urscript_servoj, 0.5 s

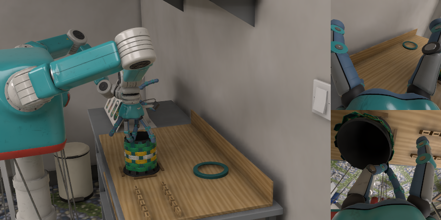R joints 104 54 -103 125 -81 63 40, 346 -161 973, -3 -1 -100, -70 -71 3, 0, tips 0 -5 123, 79 0 120, 0 8 124, -84 0 118. L joints 83 65 -113 118 -58 -40 -80, 510 141 1012, 70 -70 -14, -43 -57 70, 126, tips 0 94 109, 92 0 111, 0 -94 110, -95 0 109. Torso joints 474. Base. Camera -1 -1533 1492, 31 91 -29, 94 -34 -4
servoj([1.8191, 0.9399, -1.8005, 2.1771, -1.4130, 1.1044, 0.6993]) # right
rq_move(255) # right
set_thumb([0.000, -0.005, 0.123]) # right
set_index([0.079, 0.000, 0.120]) # right
set_middle([0.000, 0.008, 0.124]) # right
set_ring([-0.084, 0.000, 0.118]) # right
servoj([1.4535, 1.1346, -1.9799, 2.0670, -1.0097, -0.6934, -1.3941]) # left
rq_move(0) # left
set_thumb([0.000, 0.094, 0.109]) # left
set_index([0.092, 0.000, 0.111]) # left
set_middle([0.000, -0.094, 0.110]) # left
set_ring([-0.095, 0.000, 0.109]) # left
set_torso([0.474])
set_base([0.000, 0.000, 0.0000])

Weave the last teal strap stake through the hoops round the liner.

servoj([1.8181, 0.9387, -1.8012, 2.1766, -1.4145, 1.1034, 0.6999]) # right
rq_move(216) # right
set_thumb([0.000, -0.016, 0.123]) # right
set_index([0.093, 0.000, 0.111]) # right
set_middle([0.000, 0.016, 0.123]) # right
set_ring([-0.094, 0.000, 0.110]) # right
set_thumb([0.000, 0.093, 0.109]) # left
set_index([0.094, 0.000, 0.109]) # left
set_middle([0.000, -0.094, 0.109]) # left
set_ring([-0.094, 0.000, 0.109]) # left
set_base([0.000, 0.000, 0.0001])
